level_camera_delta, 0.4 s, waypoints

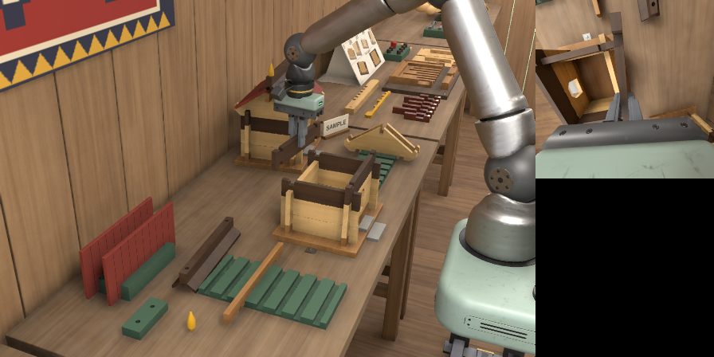R 78 579 1373, 0 100 0, -86 0 51, 11. Base. Camera 787, 0 45 90, 100 -1 0

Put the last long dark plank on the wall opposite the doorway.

R521518489499485500489 B500500500
